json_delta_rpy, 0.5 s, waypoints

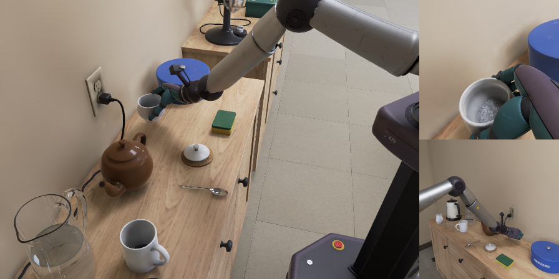R 506 -617 92, 74 -22 -63, -29 -96 0, 81, tips 14 0 125, 21 97 127, 4 95 125, -12 93 122, -27 92 108. Camera 821 297 750, -39 -66 -64, -86 50 0

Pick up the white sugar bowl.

{"arm": {"position": {"x": -21.4, "y": 113.3, "z": 67.3}, "rotation": {"roll": 0.1, "pitch": 0.2, "yaw": 19.8}, "grip": 0.70, "thumb": {"thumb_x": 2.0, "thumb_y": 30.4, "thumb_z": -1.1}, "index": {"index_x": -0.2, "index_y": -9.5, "index_z": 2.3}, "middle": {"middle_x": 0.3, "middle_y": -10.6, "middle_z": -0.2}, "ring": {"ring_x": 0.0, "ring_y": -0.2, "ring_z": 0.0}, "little": {"little_x": -0.6, "little_y": 3.0, "little_z": -1.3}}}
